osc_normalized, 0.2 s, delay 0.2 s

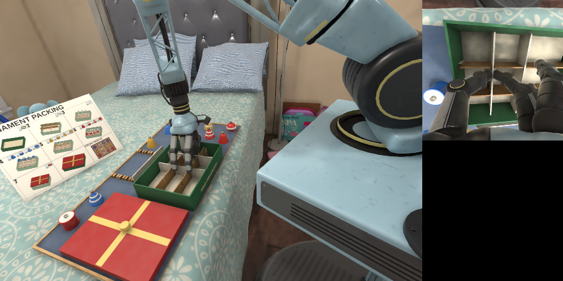R 595 58 68, -16 5 -99, -39 92 11, 0, tips 0 -12 175, 30 95 176, 0 8 177, -30 94 176. Base. Camera 9 462 570, 64 -55 -54, -70 -70 -12

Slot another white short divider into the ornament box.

[0.000, 0.000, 0.000, 0.000, 0.000, 0.000, 1.00, 0.000, -0.117, 0.055, 0.000, 0.000, 0.000, 0.000, 0.170, 0.100, 0.000, 0.000, 0.000, 0.000, 0.000, 0.000]
